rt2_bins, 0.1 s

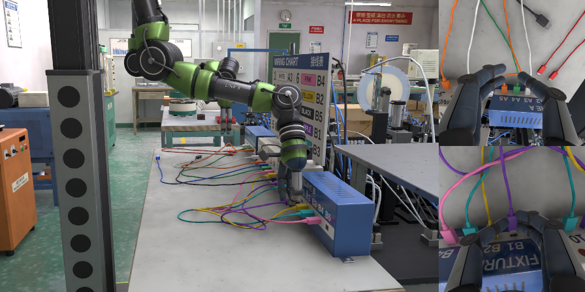R 460 -416 60, 0 8 -100, -3 100 8, 10, tips 0 -13 144, 12 14 146, -12 14 146. L 377 158 133, 0 0 -100, -1 100 0, 19, tips 0 19 145, 12 -18 147, -12 -18 147. Base. Camera 183 -1253 383, 12 97 -22, 99 -12 0

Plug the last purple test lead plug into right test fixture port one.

0 130 128 128 128 128 128 254 128 128 128 128 128 128 128 128 128 128 128 128 128 128 128 215 128 128 128 128 128 128 128 128 128 128 128 128
